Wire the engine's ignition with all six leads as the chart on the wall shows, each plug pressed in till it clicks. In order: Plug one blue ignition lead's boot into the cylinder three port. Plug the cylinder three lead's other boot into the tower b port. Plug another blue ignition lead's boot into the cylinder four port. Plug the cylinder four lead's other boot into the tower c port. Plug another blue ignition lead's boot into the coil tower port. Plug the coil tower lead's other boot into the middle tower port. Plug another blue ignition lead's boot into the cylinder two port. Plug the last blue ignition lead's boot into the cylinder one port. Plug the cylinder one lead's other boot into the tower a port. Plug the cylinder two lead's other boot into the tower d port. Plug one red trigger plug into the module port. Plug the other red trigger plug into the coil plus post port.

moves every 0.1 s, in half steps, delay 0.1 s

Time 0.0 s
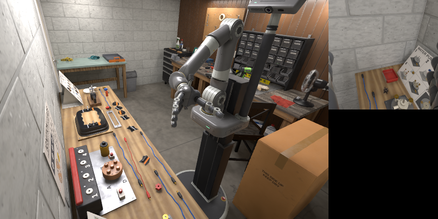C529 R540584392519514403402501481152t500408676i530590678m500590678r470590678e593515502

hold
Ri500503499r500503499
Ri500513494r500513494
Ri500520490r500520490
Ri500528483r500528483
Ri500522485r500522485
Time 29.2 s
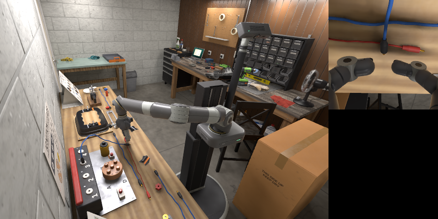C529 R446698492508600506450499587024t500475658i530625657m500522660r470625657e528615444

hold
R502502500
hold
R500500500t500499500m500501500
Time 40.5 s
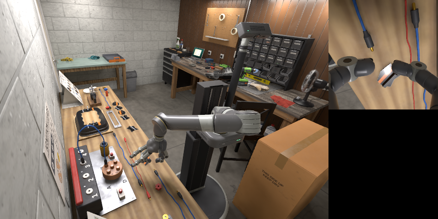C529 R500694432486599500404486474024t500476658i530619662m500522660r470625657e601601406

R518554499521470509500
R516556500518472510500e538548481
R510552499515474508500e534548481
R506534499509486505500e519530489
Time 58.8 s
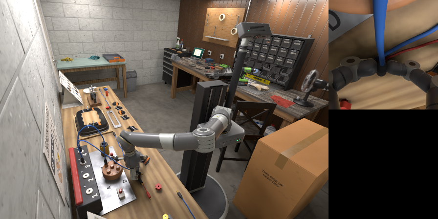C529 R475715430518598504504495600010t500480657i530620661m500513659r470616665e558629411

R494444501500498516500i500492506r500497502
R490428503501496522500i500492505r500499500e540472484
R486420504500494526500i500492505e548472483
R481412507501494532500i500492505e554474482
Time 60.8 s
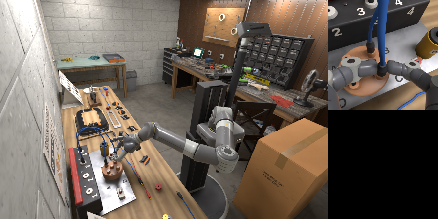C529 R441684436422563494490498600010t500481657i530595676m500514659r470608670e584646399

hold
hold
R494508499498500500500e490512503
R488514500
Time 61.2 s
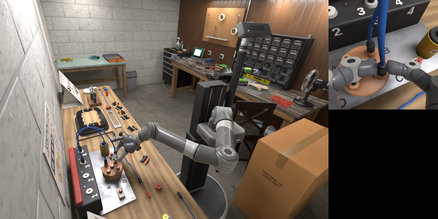C529 R441684436422563494490498600010t500481657i530595676m500514659r470608670e584647399

R490516499
R498514500
R502514502
R500512500
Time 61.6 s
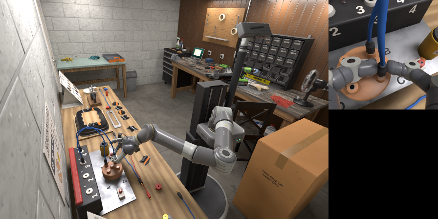C529 R439688436422563494490498600010t500481657i530595676m500514659r470608670e583650399

R500510500
R500510500
R500514500
R498520502500500498500
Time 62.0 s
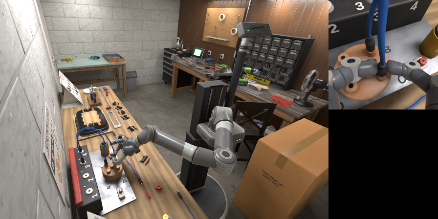C529 R439689436422562493490498600010t500481657i530595676m500514659r470608670e583651399

R500524500
R500526500
R500532500
R498532500
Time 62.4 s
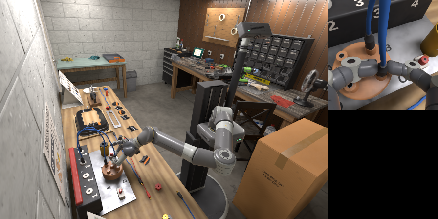C529 R439692436422563493490499600009t500481656i530595676m500514659r470608670e583652400

hold
hold
R500516500t500513494i500499500m500478488e498514502
R500504500t500504498i500499500m500492497
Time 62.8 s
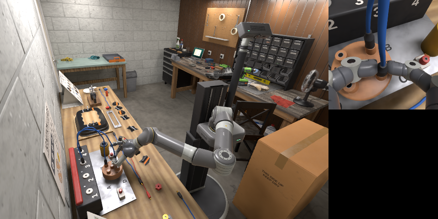C529 R439692436422563493491499600009t500481656i530595676m500514658r470608670e582652400

R498502500t500499500i500501500m500499500
Rt500498500i500501500m500501500
Rt500497500m500502500
Rt500497500m500503500
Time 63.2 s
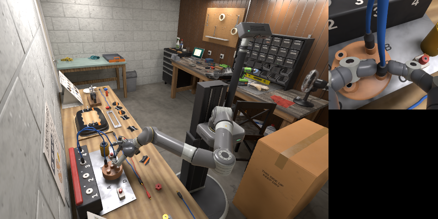C529 R439692436423563493490499600014t500479656i530596676m500516659r470608670e582653400

Rt500497500
R504498501
R519492503t500500501i500512494m500504500r500507495
R537486503500498500500i500518489
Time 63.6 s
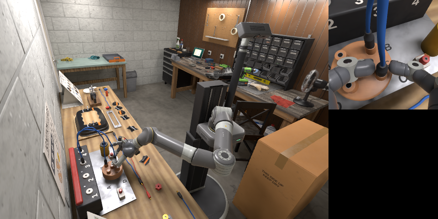C529 R440692436423563493490499600019t500476656i530596676m500518659r470608670e584652399

R553476501501488494500i500519489m500503501r500513490
R560470498504476485500t500500501i500516489
R562468495505468479500i500512491r500509492
R564470493507466479500i500507494e497412505
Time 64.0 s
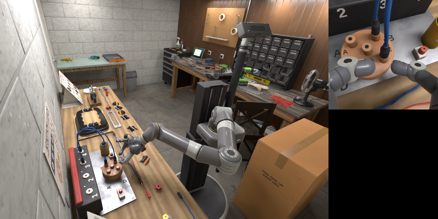C529 R450688436426567487481498598022t500476657i530617664m500521660r470619662e588645398

R563472491507466479500r500504496e501418506
R563476487509468479500i500503497r500505496
R560480483509468479500
R562482481511466480500
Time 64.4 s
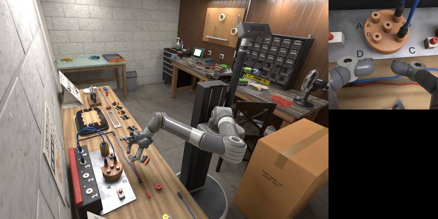C529 R464682434441577475458497591022t500476658i530623658m500522660r470621660e589628399

R562484479513466480500i500504497
R561486475514466482500
R559490473514466484500i500503497
R559492473516466484500e522456513
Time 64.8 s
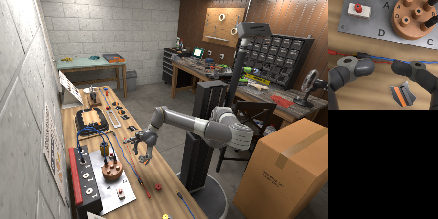C529 R478679429459586470436496577022t500476658i530624658m500522660r470625657e593613402

R561494471518466483500
R560498469518468485500
R558500470518468487500
R558502470519466489500
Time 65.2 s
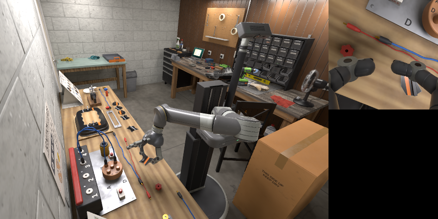C529 R492678423475593473419495558022t500476658i530625657m500522660r470625657e600605404

R558504470519466489500
R558506468519468491500e539494503
R558508468521468493500e542502500
R558512466521468493500e545502502
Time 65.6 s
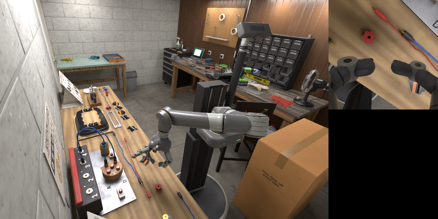C529 R506679415488598484406494533022t500476658i530625657m500522660r470625657e612602405

R556514466522468495500e545504504
R554516468522468497500e547510501
R552520468520468499500e549516501
R550524469520468499500e549518501
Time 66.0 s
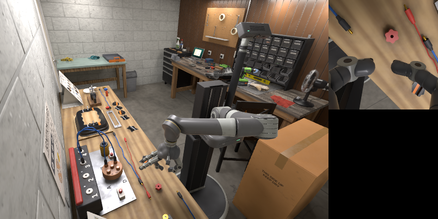C529 R517682409493600496401494511022t500476658i530625657m500522660r470625657e620603406

R548528471520468501500e549524501
R546532471521468503500e551528501
R543538474521468503500e550536499
R539544476521468505500
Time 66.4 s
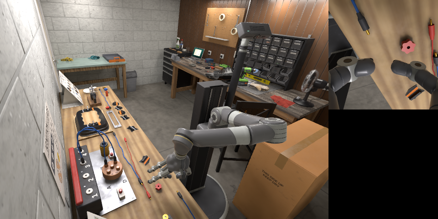C529 R528688403491599510401493485022t500476658i530625657m500522660r470625657e632608406

R531552479519468507500
R526558482517468508500
R518560487515472508500
R513556492513476508500e535554501
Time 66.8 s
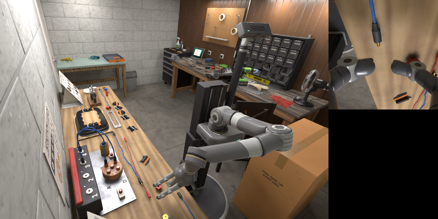C529 R535699398483596522409492460022t500476658i530625657m500522660r470625657e642618406

R508534497509486505500
hold
hold
hold
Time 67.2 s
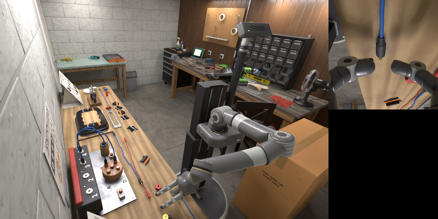C529 R537707397476594526414492449022t500476658i530625657m500522660r470625657e647625406

R500514498495500497500t500497500m500503500
R498528498493500493500
R498534500493500493500
R500532500t500499500
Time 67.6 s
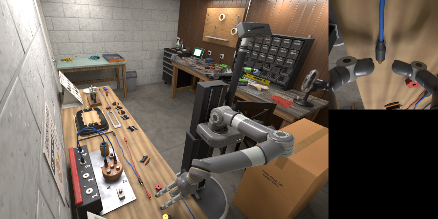C529 R536711397480595523414494450027t500474658i530625657m500524660r470625657e644625405

R500528500
R500522500
R500512500
hold
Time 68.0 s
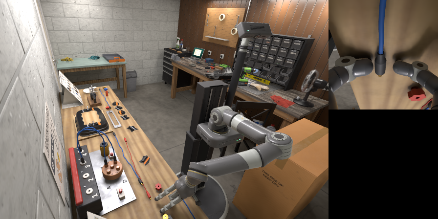C529 R536716397480596522414494450028t500474657i530625657m500524660r470625657e643627404

hold
Rt500504501m500495500
hold
Rm500495500
Rt500503501m500495500
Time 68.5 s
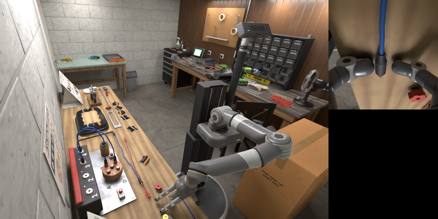C529 R537716397481596522414494450022t500476657i530625657m500521660r470625657e643627404

Rm500495500
Rt500497501m500495500
Rt500497501m500495500
Rm500498500
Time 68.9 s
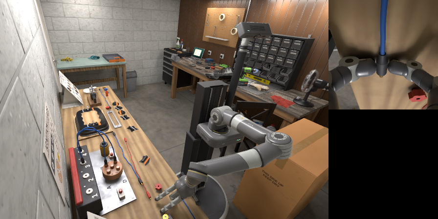C529 R537716397481596522414494450015t500478657i530625657m500516660r470625657e643627404

Rt500506499i500497503m500490495r500497503
Rt500513495i500493506m500481488r500494505
Rt500518491i500493506m500474481r500493506
Ri500492506m500476483r500493506
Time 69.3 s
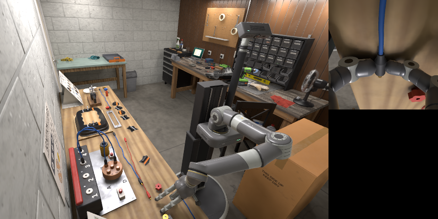C529 R537717397481596522414494450010t500479656i530621660m500512659r470621660e643627404

R500492502498500498500t500518491i500492506m500474482r500492506e502496502
R499472508493504495500r500492506e492472503
R498450516487508492500t500516492i500492506m500475484r500492506e483444506
R496434527480510489500t500512494i500492505m500479488r500492505e475424512
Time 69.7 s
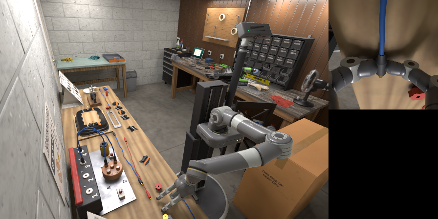C529 R537714397482596519413494451009t500480656i530614665m500512659r470613666e643624405

R493426539478514487500t500509496i500492505m500484491r500492505
R489424552474516486500t500510495i500492505m500483490r500496503
R485426565472518486500t500512494i500492505m500480488r500495502
R483434577472518486500t500514492i500492504m500477485r500497501e446404534
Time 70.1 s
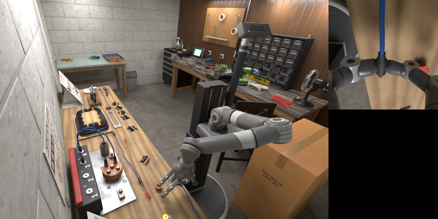C529 R535699405492600503408494460009t500480657i530605671m500513660r470605672e636605409

R482444583472518488500t500516491m500475483r500499500e439412537
R478452586470520490500t500517490m500473481r500496502e429414542
R472456589470520490500i500496501r500495502e420416550
R468462591473520492500e411422557
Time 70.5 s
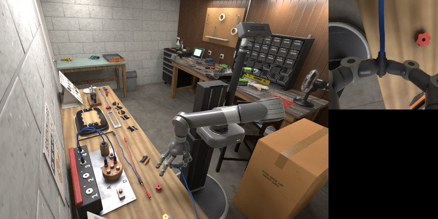C529 R531686422499598481403494475008t500481657i530597675m500512660r470602673e623584418

R465468592473520494500i500498501r500496501e406428564
R461470592471520494500t500516491i500499501m500475483r500497501e399436571
R460474587473520496500t500514492m500477485r500497501
R458480575475520497500t500511494i500498501m500482489r500497501
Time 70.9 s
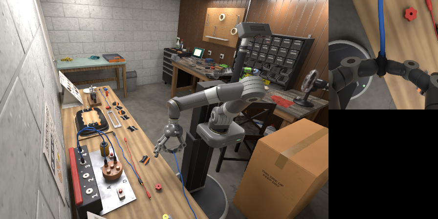C529 R524678442500591459400496492008t500481657i530595676m500512660r470595676e602568432

R461484566478518499500t500508496i500498501m500486492r500497501
R458486562480516501500t500507496i500499500m500487493r500499501e426488547
R458488558482516501500r500501500e429498538
R457490555482518501500i500501499e432498546
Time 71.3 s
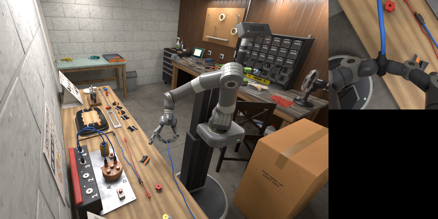C529 R515674458493582443400496506009t500480657i530593677m500513660r470592677e584561447

R453490553482518503500e434500550
R451492553482518503500e434506546
R447492552480518503500e431512544
R435492552478522505500e427520543
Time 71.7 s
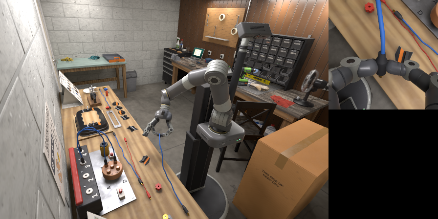C529 R503671471484572433402497521009t500480657i530594676m500513660r470593677e565562460

R425494553479524507500e427528541
R416496548479526507500t500509496i500501500m500485492r500501500e428534536
R409496543479528509500t500511495m500483490e433538528
R406498534481528509500t500512494m500480488e440542517
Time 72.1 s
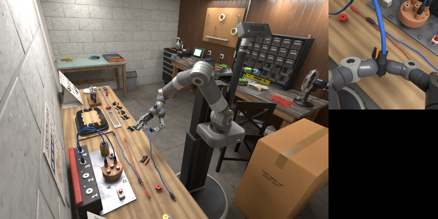C529 R488670480470561427407498536009t500480657i530594676m500513660r470594677e553567467

R402500522483530508500t500514492m500477485e448544503
R398498510483530510500t500515491m500475483e454546490
R397498502485530510500t500517490m500473481e462548477
R398498490487530510500e470548462
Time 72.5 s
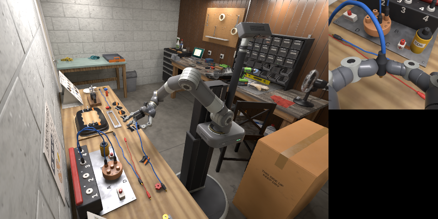C529 R463669486449547428418499557008t500481657i530595676m500512660r470594677e539580468

R400498480489530510500t500518489m500472481e479548448
R402498467491530509500
R403500459491530509500
R406506453493532509500
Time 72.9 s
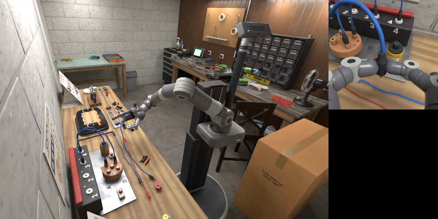C529 R443668483435539435429500571008t500481657i530595676m500513660r470594677e535588460

R412512448493532509500
R421520444495530509500
R430530449495528507500
R446534459497524507500
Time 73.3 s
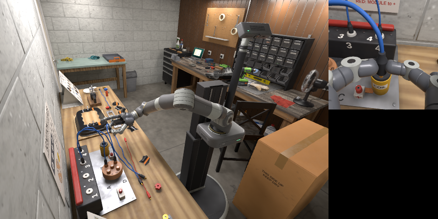C529 R423671474420531448446500584008t500481657i530595676m500513660r470594677e535597448

R461532469499518506500
R481520480
R497506490500504502500
Rt500517490i500499500m500473483
